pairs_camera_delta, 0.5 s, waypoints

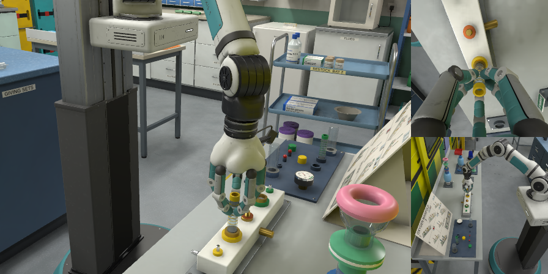R 55 131 769, -5 92 38, -15 37 -92, 13, tips 0 -15 147, 14 -4 147, 9 11 147, -9 11 147, -14 -5 146. Base. Camera 515, 4 -93 -38

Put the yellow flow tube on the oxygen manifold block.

position x=-1 y=+5 z=+2 grip=-13 thumb thumb_x=+0 thumb_y=+17 thumb_z=-10 index index_x=-22 index_y=+8 index_z=-15 middle middle_x=-11 middle_y=-19 middle_z=-13 ring ring_x=+14 ring_y=-19 ring_z=-15 little little_x=+20 little_y=+5 little_z=-13
